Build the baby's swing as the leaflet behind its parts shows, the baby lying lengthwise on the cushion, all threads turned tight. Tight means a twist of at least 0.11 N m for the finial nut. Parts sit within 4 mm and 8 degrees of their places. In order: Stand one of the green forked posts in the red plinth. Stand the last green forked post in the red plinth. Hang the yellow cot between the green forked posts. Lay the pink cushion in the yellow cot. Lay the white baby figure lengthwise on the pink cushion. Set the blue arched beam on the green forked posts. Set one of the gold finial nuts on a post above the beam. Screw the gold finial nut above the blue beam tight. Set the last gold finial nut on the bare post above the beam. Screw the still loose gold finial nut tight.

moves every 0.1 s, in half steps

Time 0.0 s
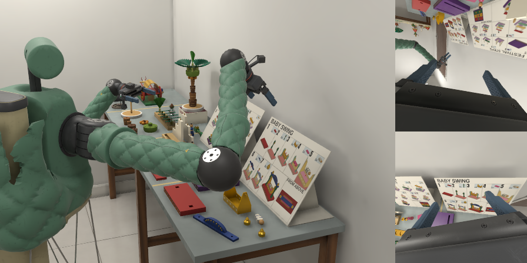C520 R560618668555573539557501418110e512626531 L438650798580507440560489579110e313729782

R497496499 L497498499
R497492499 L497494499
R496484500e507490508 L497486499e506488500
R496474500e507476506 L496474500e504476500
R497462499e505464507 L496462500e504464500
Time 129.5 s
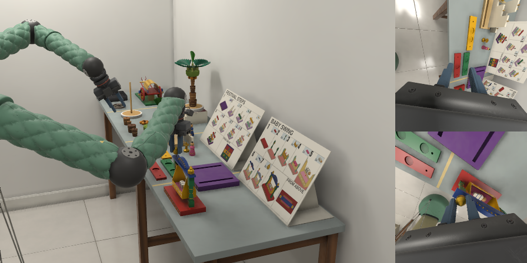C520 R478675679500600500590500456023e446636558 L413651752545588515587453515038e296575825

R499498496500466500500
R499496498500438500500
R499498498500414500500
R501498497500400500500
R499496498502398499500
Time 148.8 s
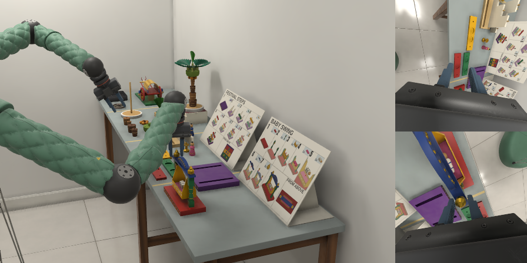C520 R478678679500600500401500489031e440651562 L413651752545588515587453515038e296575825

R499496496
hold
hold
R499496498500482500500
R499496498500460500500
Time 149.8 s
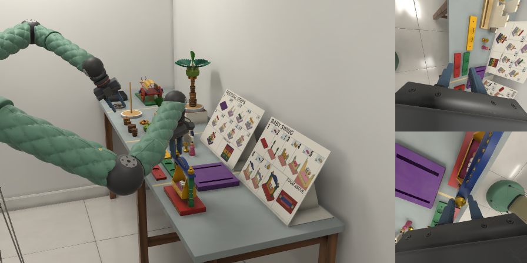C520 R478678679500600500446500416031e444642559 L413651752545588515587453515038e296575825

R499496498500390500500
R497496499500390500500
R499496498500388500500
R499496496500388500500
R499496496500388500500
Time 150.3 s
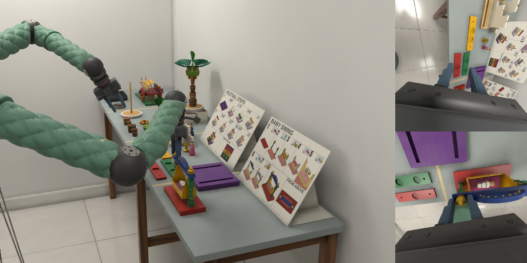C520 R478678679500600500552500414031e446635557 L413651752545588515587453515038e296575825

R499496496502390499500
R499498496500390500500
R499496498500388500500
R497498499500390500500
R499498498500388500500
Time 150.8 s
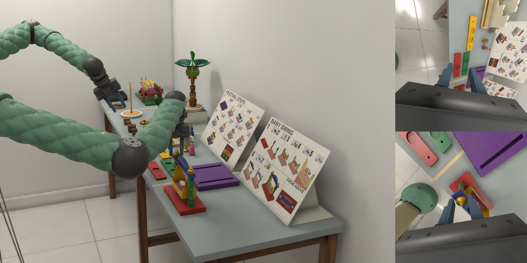C520 R478678679500600500599500488031e448628556 L413651752545588515587453515038e296575825

R499496498502390499500
R499496496502388499500
R499496496500390500500
R499498498500388500500
R497498499500390500500
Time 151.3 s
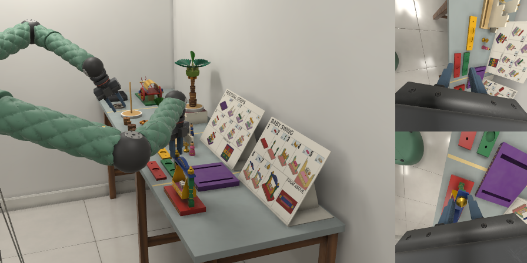C520 R478678679500600500553500585031e449623556 L413651752545588515587453515038e296575825

R499496496500388500500
R499496496500392500500
R499498496500390500500
R499498498500390500500
R499496498500388500500
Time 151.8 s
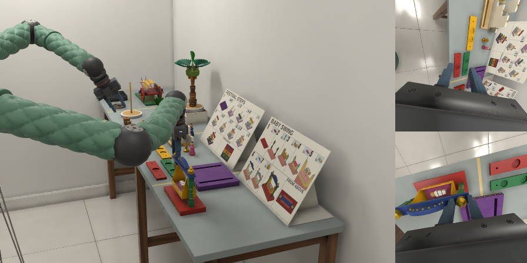C520 R478678679500600500457500590031e450618555 L413651752545588515587453515038e296575825

R499496498500394500500
R499498496500418500500
R499496498502444499500
R499496496502472499500
hold
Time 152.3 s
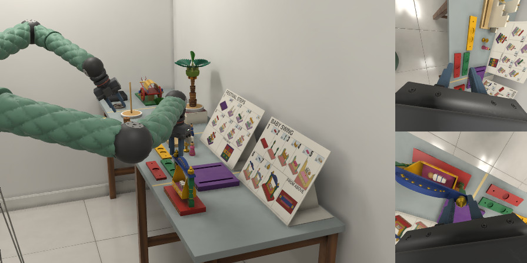C520 R479678679500600501416500554031e451616555 L413651752545588515587453515038e296575825

R497498497
R497498499500500500469
hold
hold
hold
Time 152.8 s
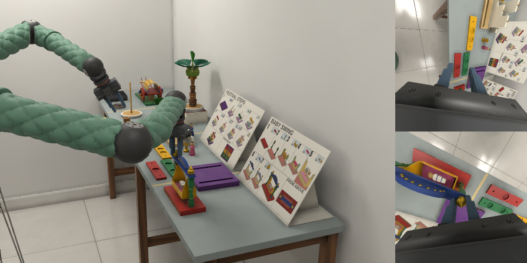C520 R478678679500600501416500554023e451616555 L413651752545588515587453515038e296575825

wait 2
R499498498500502500500
R499498498500516500500
R499498496500536500500
R499498496500566500500
R499498496500590500500
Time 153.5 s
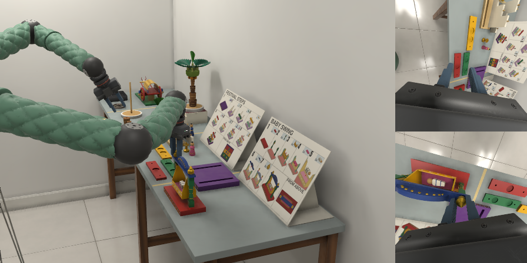C520 R478678679500600501433499575023e451617555 L413651752545588515587453515038e296575825

R499498498500602500500
R499498498500606500500
R499500496498604501500
R499500496500606500500
R499500496500604500500
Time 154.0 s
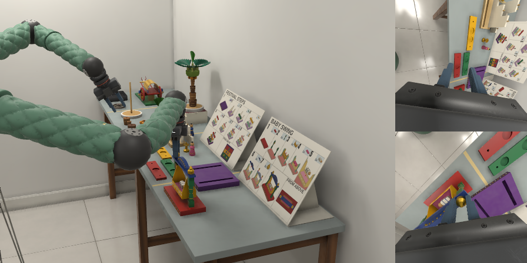C520 R478678679500600501513499599023e450621555 L413651752545588515587453515038e296575825

R499500496500604500500
R499500496498608501500
R499500496498604501500
R499500496501604502500
R499500496501604502500e498518511
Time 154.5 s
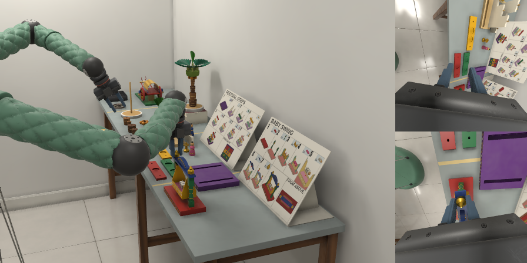C520 R478678679500600500589500546023e449626556 L413651752545588515587453515038e296575825

R499500496500606500500
R499500496500604500500
R497500497500604500500
R497500497501608502500
R499500496501606502500
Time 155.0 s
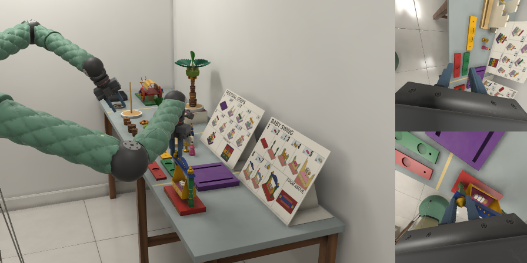C520 R478678679501600501584500445023e447631556 L413651752545588515587453515038e296575825

R499500496501604502500
R497500497499604503500
R497500499501606502500
R497500499500606500500
R499500498500608500500
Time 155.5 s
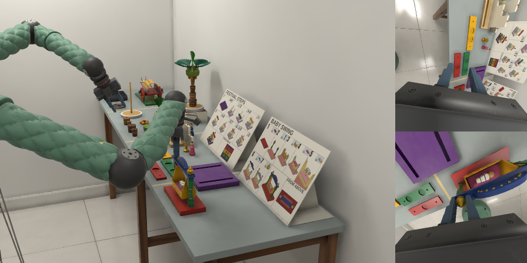C520 R478678679500600501513501401023e446637557 L413651752545588515587453515038e296575825

R497500499500606500500
R497500499500602500500
R499498498500580500500
R499498496501554502500
R499498496500528500500
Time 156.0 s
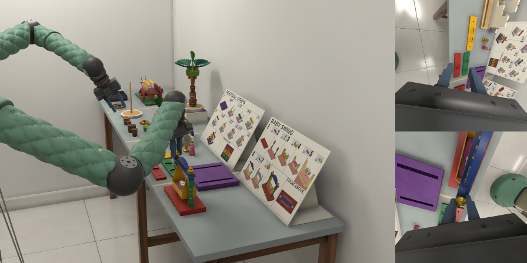C520 R478678679500600500433500426023e443643559 L413651752545588515587453515038e296575825

hold
hold
hold
R499498498500538500500
R499498498500574500500
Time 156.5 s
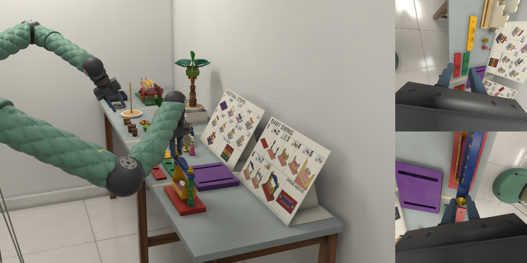C520 R478678679500600500423500436024e443644559 L413651752545588515587453515038e296575825

R499498496501590502500
R499498496501584502500
R499498496500554500500
hold
hold
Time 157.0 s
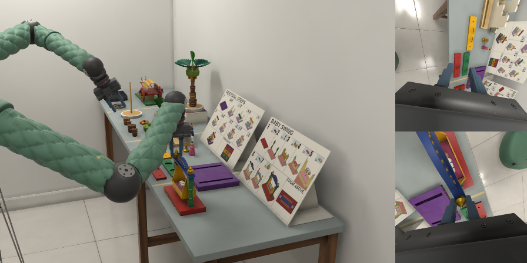C520 R478678679500600500401500487023e441649561 L413651752545588515587453515038e296575825

hold
R497498499500500500511
hold
hold
R499498498
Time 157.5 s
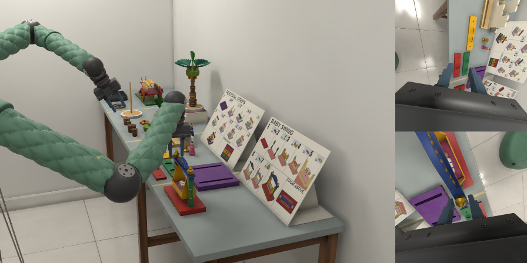C520 R478678679500600500401500487034e441649561 L413651752545588515587453515038e296575825

hold
hold
R499488496
R499474496
R504454488503500497500
R512440474507500491500
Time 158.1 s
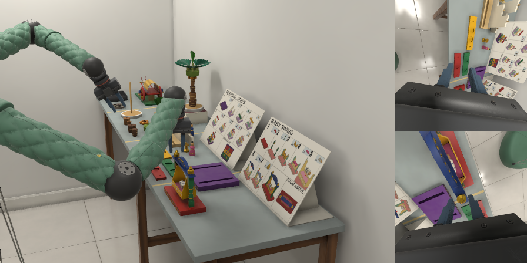C520 R479672678502600502401502487034e442648560 L414651752545588515587453515038e296575825

R523440453511500483536
R534454432516500475500
R541466421519502471500
R543470416519502470500
R542466418520500469500
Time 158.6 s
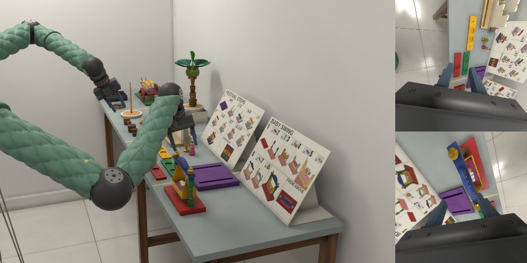C520 R489661660526595516404527490070e438643538 L413651752545588515587453515038e296575825

R540468423519500470500
R536470431517500472500
R526478450512500481500
R515486471507500489500
hold
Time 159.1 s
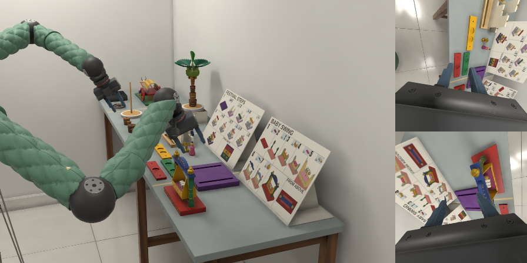C520 R496656647542587526411545494070e430641518 L413651752545588515587453515038e296575825

R499498498
hold
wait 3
R497496499
hold
hold
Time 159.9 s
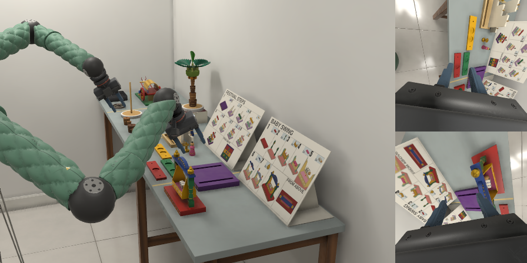C520 R496656647542587526411545494070e430641518 L414651752545588515587453515038e296575825

R510490481504500492500
R526484460505502485500e486488467
R544476435509502479500
R557470419511502472500
R562470409512504470500
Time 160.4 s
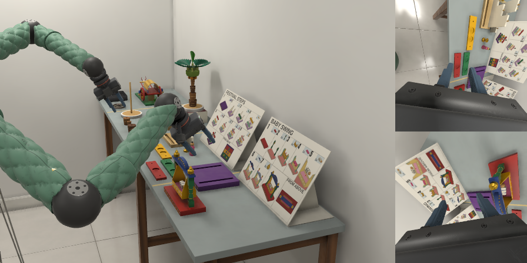C520 R507651632557576531420560499070e423637506 L413651752545588515587453515038e296575825

R560468414510504471500e459482436
R550474432508504476500e470484454
R531482457505502485500
R514490480504500492500
hold
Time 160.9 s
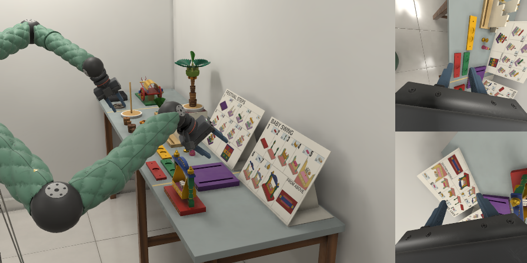C520 R516647619568565534430571504070e415632493 L414651752545588516587453515038e296575825

hold
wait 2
R496498501
R497498503
hold
R496496501
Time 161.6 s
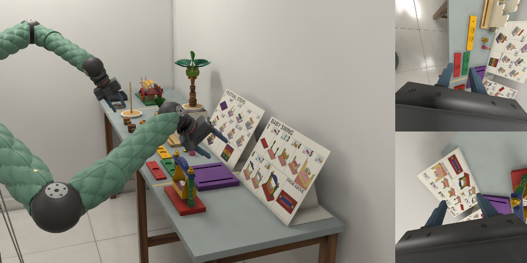C520 R516647619568565534430571505070e415633493 L414651752545588515587453515038e296575825

hold
hold
hold
hold
hold
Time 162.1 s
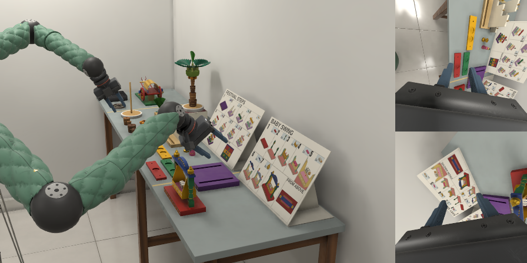C520 R516647619568565534430571505070e415633493 L414651752545588515587453515038e296575825

hold
hold
hold
hold
hold
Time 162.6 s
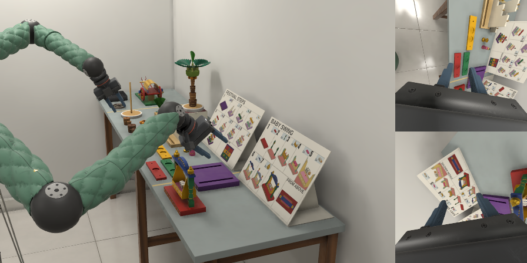C520 R516647619568565534430571505070e415633493 L414651752545588515587453515038e296575825

done
